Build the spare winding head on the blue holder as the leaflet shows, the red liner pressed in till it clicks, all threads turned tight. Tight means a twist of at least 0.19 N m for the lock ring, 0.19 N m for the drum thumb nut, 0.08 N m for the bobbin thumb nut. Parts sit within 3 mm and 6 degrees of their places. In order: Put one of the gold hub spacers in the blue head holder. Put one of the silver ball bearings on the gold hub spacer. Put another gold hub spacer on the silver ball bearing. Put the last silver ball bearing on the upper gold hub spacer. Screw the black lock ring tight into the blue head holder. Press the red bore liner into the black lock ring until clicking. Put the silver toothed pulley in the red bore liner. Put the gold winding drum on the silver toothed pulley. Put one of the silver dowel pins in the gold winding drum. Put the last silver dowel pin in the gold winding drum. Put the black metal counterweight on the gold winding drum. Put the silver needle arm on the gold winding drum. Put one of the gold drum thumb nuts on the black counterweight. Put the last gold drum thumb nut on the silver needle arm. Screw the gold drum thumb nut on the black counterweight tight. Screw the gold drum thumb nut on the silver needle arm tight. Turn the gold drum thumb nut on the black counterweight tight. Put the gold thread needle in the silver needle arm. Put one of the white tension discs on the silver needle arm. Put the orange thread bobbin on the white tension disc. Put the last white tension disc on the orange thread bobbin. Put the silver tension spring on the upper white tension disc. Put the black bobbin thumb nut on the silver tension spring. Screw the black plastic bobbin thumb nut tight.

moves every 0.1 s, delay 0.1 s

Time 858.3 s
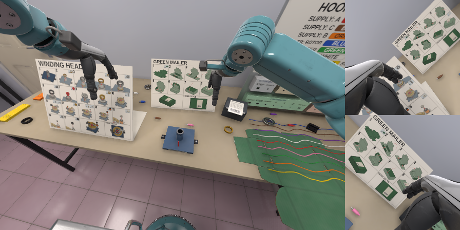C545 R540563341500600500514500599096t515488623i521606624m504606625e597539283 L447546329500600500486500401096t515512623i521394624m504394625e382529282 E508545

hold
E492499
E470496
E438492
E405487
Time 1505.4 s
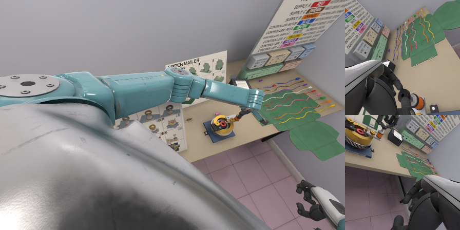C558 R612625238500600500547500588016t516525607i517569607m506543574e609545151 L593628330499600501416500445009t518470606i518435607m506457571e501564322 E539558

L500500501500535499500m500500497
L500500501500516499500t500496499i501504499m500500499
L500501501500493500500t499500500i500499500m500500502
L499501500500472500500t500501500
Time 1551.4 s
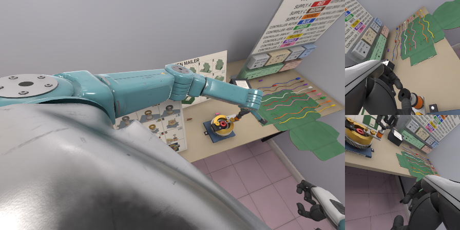C558 R612625238500600499547500588016t516525607i517569607m506543574e609545151 L593628330500600500442499418014t518473607i518432607m507457571e507563315 E539558

L500500499501462500500t500494499i499500500
L500500499501483500500
L500500500501507500500t500501500i500501500
L500500501500530501500t500499499i500504499m500500499e479500529
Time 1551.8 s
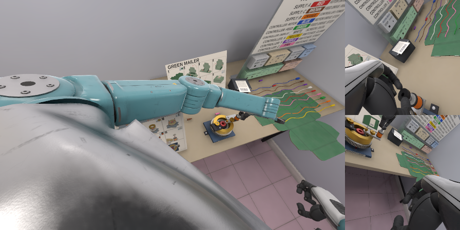C558 R612625238500600500547500588016t516525607i517569607m506543574e608545151 L593628330500600501466501406010t517469607i517432607m507457574e512563308 E539558

L500501502500545501500t500496497i501507497m500500497
L500500501500551500500t501493497i502508497
L500501500499551500500m500500497e476493528
L500501500499547500500t500492497m500500497
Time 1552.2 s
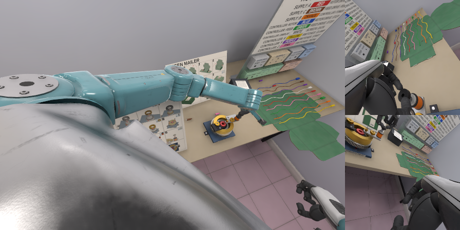C558 R612625238500600500547500588016t516525607i517569607m506543574e609545151 L593629330499600501415500448009t518470606i518435607m507457571e502562322 E539558

L500500500499539500500m500500497
L501500500500527499500i501508497m500500497
L501500500500514499500m500500497
hold
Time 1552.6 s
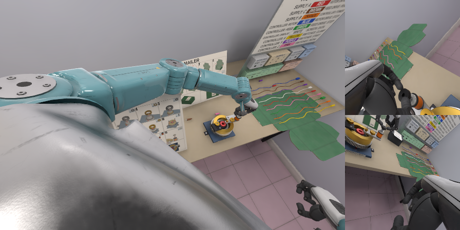C558 R612625238500600500547500588016t516525607i517569607m506543574e609545151 L593628330500600501401500486009t518470606i518435607m507457567e500561324 E539558

Lm500500497
hold
L500500500500499500500t500493497i501506497m500500498
L500501500500491500500t500497499i500503499m500500501e501496501
L500501500500480500500t500501500i500499500
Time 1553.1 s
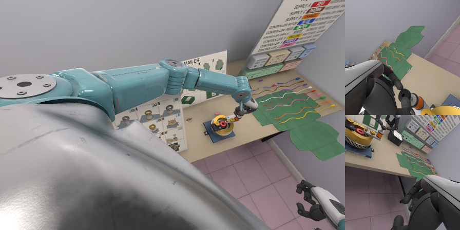C558 R612625238500600500547500588016t516525607i517569607m506543574e609545151 L593628330500600501401500485009t518470606i518435607m507457564e500560324 E539558

L500501499500466501500
L500501499500455500500t500502500i500498500
L500500499500448499500t500503500i500497500
L500499500500445499500t500501500i499499500m500500506
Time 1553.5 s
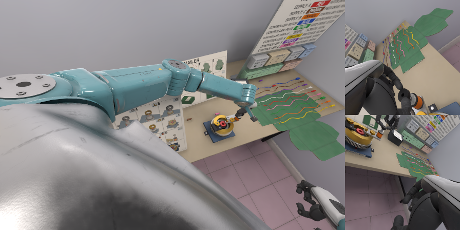C558 R612625238500600500547500588016t516525607i517569607m506543574e609545151 L593629330500600500422500437011t518471606i518434607m507457566e504562319 E539558

L500500499501452500500t500495500m500500508
L500500499501464501500t499495500i499500500
L499500499501486501500t500496500
L499500500500510500500t500500499i500501500
